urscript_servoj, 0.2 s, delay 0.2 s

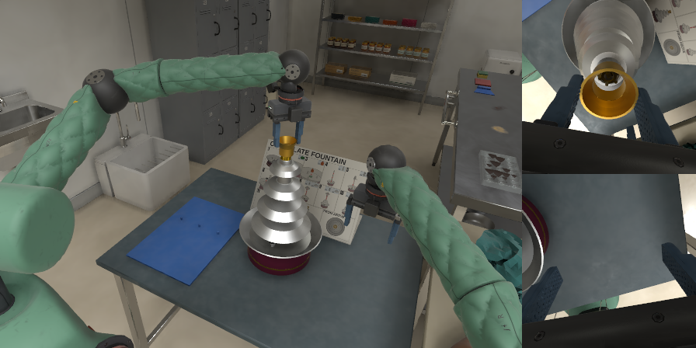R joints 111 67 -95 107 -79 100 -133, 709 -444 273, 0 0 -100, -12 -99 0, 110. L joints 120 8 -94 76 117 -97 -64, 767 -166 442, 1 0 -100, 74 -67 0, 56. Torso joints 478. Base. Camera -51 -491 885, 76 37 -54, 46 -89 3
servoj([1.9295, 1.1734, -1.6651, 1.8603, -1.3784, 1.7483, -2.3287]) # right
rq_move(0) # right
servoj([2.0867, 0.1472, -1.6325, 1.3213, 2.0504, -1.6999, -1.1120]) # left
rq_move(125) # left
set_torso([0.478])
set_base([0.000, 0.000, 0.0000])

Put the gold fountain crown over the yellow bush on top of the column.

servoj([2.0827, 0.1473, -1.6328, 1.3264, 2.0478, -1.6961, -1.1078]) # left
rq_move(148) # left
set_base([0.000, 0.000, 0.0003])
